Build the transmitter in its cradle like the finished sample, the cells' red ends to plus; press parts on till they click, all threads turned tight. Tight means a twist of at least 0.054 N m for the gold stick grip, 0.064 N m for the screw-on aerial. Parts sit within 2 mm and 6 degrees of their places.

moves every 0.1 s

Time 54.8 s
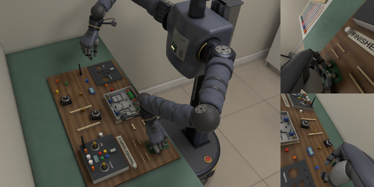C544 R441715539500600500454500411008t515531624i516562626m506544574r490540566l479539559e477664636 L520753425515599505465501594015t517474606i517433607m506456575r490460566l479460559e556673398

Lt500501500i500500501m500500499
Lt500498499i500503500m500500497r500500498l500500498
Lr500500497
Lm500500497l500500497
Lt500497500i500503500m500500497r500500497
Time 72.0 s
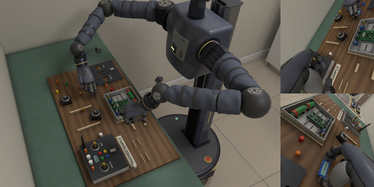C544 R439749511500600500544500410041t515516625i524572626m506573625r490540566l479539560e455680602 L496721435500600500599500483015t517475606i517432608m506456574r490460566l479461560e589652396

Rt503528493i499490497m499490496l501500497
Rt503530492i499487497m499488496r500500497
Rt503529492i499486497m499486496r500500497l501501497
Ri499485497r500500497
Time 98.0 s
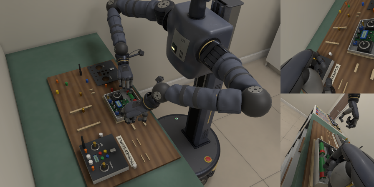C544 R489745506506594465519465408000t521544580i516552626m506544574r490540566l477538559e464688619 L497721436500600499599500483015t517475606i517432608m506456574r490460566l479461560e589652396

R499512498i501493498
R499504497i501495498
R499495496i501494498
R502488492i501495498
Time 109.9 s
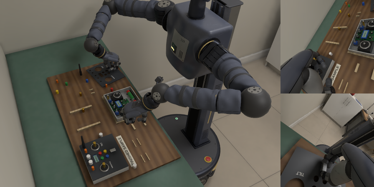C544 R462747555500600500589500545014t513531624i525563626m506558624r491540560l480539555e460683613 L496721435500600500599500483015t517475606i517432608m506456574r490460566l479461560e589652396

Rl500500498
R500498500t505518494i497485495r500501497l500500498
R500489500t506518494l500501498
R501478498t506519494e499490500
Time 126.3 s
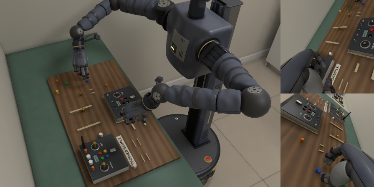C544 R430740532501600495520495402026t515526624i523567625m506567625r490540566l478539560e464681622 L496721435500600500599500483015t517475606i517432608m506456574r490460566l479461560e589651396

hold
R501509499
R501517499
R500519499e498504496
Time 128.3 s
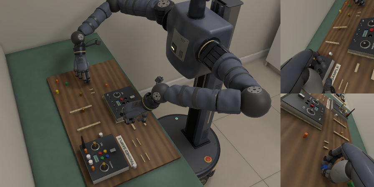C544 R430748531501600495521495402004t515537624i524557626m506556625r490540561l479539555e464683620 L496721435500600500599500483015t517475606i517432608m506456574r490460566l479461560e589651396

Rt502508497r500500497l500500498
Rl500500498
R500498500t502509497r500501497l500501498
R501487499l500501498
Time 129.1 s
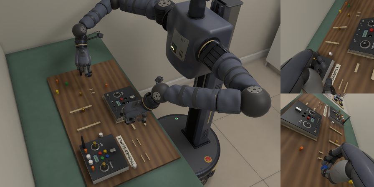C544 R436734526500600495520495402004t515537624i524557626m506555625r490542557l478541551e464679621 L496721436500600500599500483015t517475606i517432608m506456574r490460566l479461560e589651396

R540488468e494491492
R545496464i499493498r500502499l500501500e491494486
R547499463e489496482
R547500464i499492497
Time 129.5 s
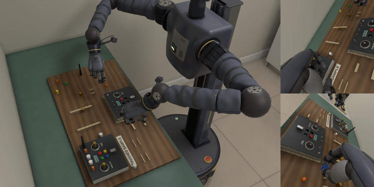C544 R456732511501600496521496402004t515537624i524557626m506555625r490543556l478542551e460676615 L496721435500600500599500483015t517475606i517432608m506456574r490460566l479461560e589651396

R546500464t502511496
R546499463
R547500463
R545500465e487498460
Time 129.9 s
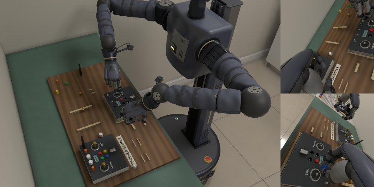C544 R476732495501600496521496402004t515538624i524557625m506555625r490543556l478542551e454676600 L496721435500600499599500483015t517475606i517432608m506456574r490460566l479461560e589651396

R540502469e490501460
R527510479e494506472
R515518489
R505513496
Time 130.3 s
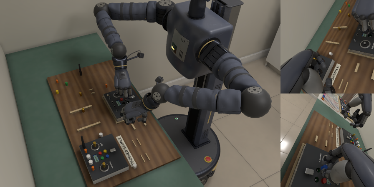C544 R487737487501600496521496402004t515538624i524557625m506555625r490543556l478542551e451678587 L496721435500600500599500483015t517475606i517432608m506456574r490460566l479461560e589651396

hold
R500500500499500500500
hold
hold
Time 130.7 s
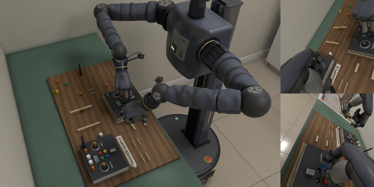C544 R487737487501600495521495402004t515538624i524557625m506555625r490543556l478542551e452679587 L496721435500600500599500483015t517475606i517432608m506456574r490460566l479461560e589651396

R500503503493500502500
R500506505487500503500
R501507506485500504500
R501506506485500504500
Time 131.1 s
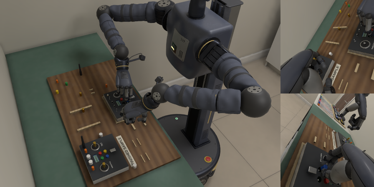C544 R487739488496597477521478405004t515538624i524557625m506555625r490543556l478542551e454685595 L496721436500600500599500483015t517475606i517432608m506456574r490460566l479461560e589651396

R501506503491500502500
R501506501
hold
R500501501
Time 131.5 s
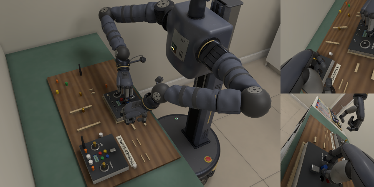C544 R487741488495596472522474406004t515538624i524557625m506555625r490543556l478542551e456690599 L496721435500600500599500483015t517475606i517432608m506456574r490460566l479461560e589651396

R501500503501500500500
R501500503503500499500
R500501499508500497500t503510497i498492497
R498502496513500495500
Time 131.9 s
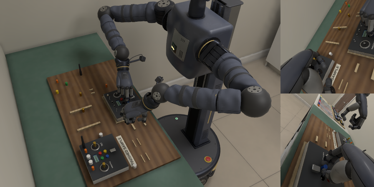C544 R487742489498598480521481404004t515538624i524557625m506556625r490543556l478542551e455688597 L496721435500600500599500483015t517475606i517432608m506456574r490460566l479461560e589651396

R498502495515500495500
R498501495514500496500
R499501497508500497500
hold
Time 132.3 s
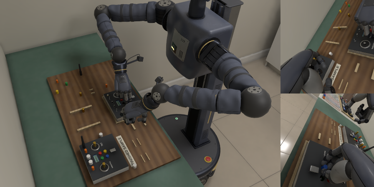C544 R487742488504600496520495402004t515537624i524557625m506555625r490543556l478542551e452681587 L496721435500600500599500483015t517475606i517432608m506456574r490460566l479461560e589651396

hold
Rt502508498i498494498
Rt501503499i499498499m500499499
Rt500499500i500501500m500501500
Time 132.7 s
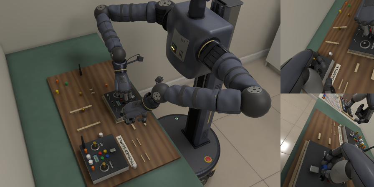C544 R487742488503600496520495402005t515537624i524558625m506556625r490543556l478542551e452681587 L496721435500600500599500483015t517475606i517432608m506456574r490460566l479461560e589651396

Rt500498500i500502500m500502500
Rt500496500i500503500m500504500
Rt500495500i500504500m500504500
Rt500493500i500504499m500506500r500498504l501498503
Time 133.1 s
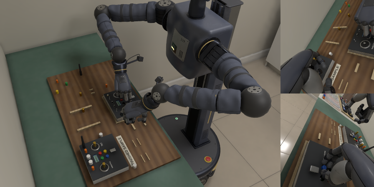C544 R487742488503600496520495402012t515534624i524562626m506560625r490543556l478542551e452681587 L496721435500600500599500483015t517475606i517432608m506456574r490460566l479461560e589651396

Rt500493501i500503500l500499503
Rt500494501i500501500r500498507l500499504
Rm500501501r500499504l500499502
R500500500t501498500l501498504
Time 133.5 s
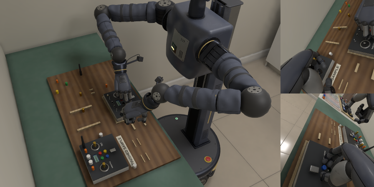C544 R487742488503600496520495402020t514529624i524563625m506564625r490541562l478540555e452681587 L496721435500600500599500483015t517475606i517432608m506456574r490460566l479461560e589651396

Rt501499500r500500502
Rt501500500r500500502l501500504
Rr500500502l500500502
Rt501501501r500500502
R500498500e499494499
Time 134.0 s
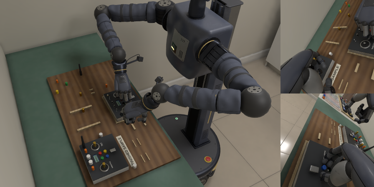C544 R487742488503600496520495402020t514528624i524563625m506564626r490541565l478539559e452681587 L496721435500600500599500483015t517475606i517432608m506456574r490460566l479461560e589651396

R500494500t502501500e499491499
R498486501t501501500e500491501
R492479504500501500500t500498499i500503500m500503499
R477485511500504500500t499497500i500504500m500504500
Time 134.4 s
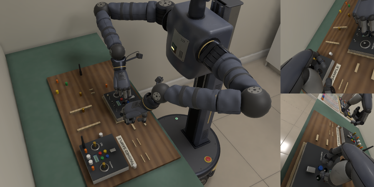C544 R485737488503600496520495402020t516529625i524564625m506564625r490541566l478539559e452677589 L496721435500600500599500483015t517475606i517432608m506456574r490460566l479461560e589651396

R461494518500507500500
R450499523500509500500
R445500525500510501500t500499500
R444500525500510501500e509496527
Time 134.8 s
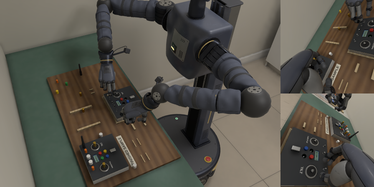C544 R465735497502600495507495400025t515527625i524567625m506567626r490541566l478539559e455676602 L496721435500600500599500483015t517475606i517432608m506456574r490460566l479461560e589651396

R445500525500510501500
R445500526500511501500
R445500526501511500500
R444500525501510500500
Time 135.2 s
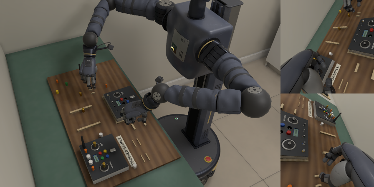C544 R440735508501600495491495401026t515526625i524567625m506567626r490541566l478539559e458676611 L496721435500600500599500483015t517475606i517432608m506456574r490460566l479461560e589652396

R444500525500510501500
R445500525500510501500e502500504
R446500525500510501500e500500500
R450501523500509501500e499500498
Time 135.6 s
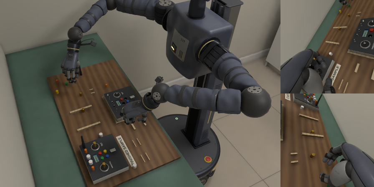C544 R416735519500600495476495403026t515526625i524567625m506567626r490541566l478539559e459676613 L496721435500600500599500483015t517475606i517432608m506456574r490460566l479461560e589651396

R457503519500508501500
R473509511501505501500
R490515505
R498511501500501501500
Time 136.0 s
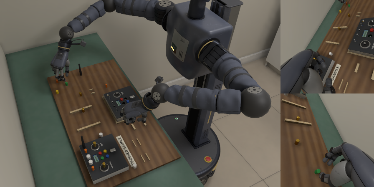C544 R403739525499600496469496405026t515526625i524567625m506567626r490541566l478539559e458678611 L496721435500600500599500483015t517475606i517432608m506456574r490460566l479461560e589652396

hold
hold
R501500500
R501502500
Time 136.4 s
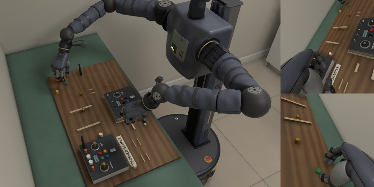C544 R403740525498600495468495405026t515526625i524567625m506567626r490541566l478539559e458679611 L496721435500600500599500483015t517475606i517432608m506456574r490460566l479461560e589652396

R501509500
R501516500
R500518500
R500516500t500505500i500496500m500495500
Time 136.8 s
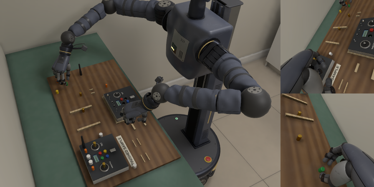C544 R404746525498600495468495405026t515526625i524567625m506567626r490541566l478539559e458681611 L496721435500600500599500483015t517475606i517432608m506456574r490460566l479461560e589652396

R500509500t500506500i500495500
Ri500495500m500494500
Rt500505500i500495500m500494500
Rt500505500i500495500m500494500
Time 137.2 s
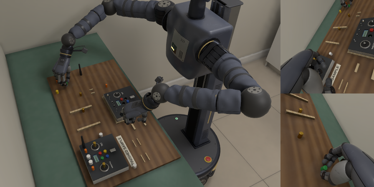C544 R403748525498600495468495405015t515532625i524562625m506562626r490541566l478539559e458682610 L496721435500600500599500483015t517475606i517432608m506456574r490460566l479461560e589652396

R500500500t500505500i500495500m500494500
Rt500505500i500495500m500494500
Rt500501500i500494500m500499500
Rt500503499i499499500m500498499
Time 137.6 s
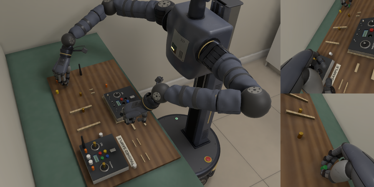C544 R403748525498600495468495405006t515535625i525556626m506556627r490541566l478539559e458682610 L496721435500600500599500483015t517475606i517432608m506456574r490460566l479461560e589652396

Rt500508497i499498498m500496497r500500499l501500499
Rt501513496i498497498m500494497r500500497l501500497
Rt501510497m500495498
Rr500500497
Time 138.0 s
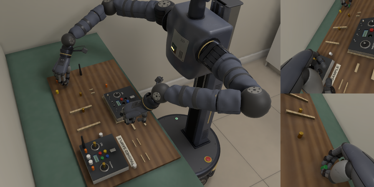C544 R403748525498600495468495405005t516537624i524557625m506556626r490541563l479539557e458682610 L496721435500600500599500483015t517475606i517432608m506456574r490460566l479461560e589652396

Rr500500497l501501497
hold
Rr500500497
Rr500501497l500500498
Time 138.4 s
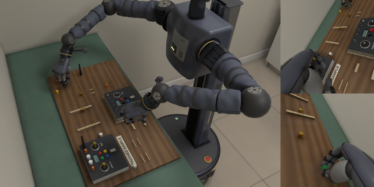C544 R403748525498600495468495405005t516537625i524557626m506556626r490541560l479540554e458682610 L496721435500600500599500483015t517475606i517432608m506456574r490460566l479461560e589652396

hold
R500498500
R501487500t500508498r500501498l500501499
R503474498
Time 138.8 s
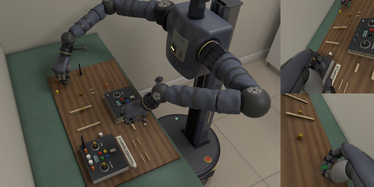C544 R404744525498600495468495405005t516537625i523557625m506556626r490542557l479540552e458682611 L496721435500600500599500483015t517475606i517432608m506456574r490460566l479461560e589652396

R512466494
R524465488e502480507
R537476481
R548488475t500510496r499501499l500501499
